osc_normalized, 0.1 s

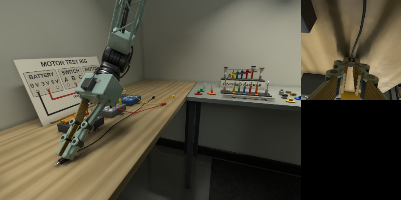R 893 -97 28, 6 72 -69, -100 8 0, 12. Camera 534 167 283, 36 -89 -29, -93 -37 -2

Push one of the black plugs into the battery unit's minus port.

[0.001, 0.006, 0.024, -0.025, -0.005, 0.014, 1.00]
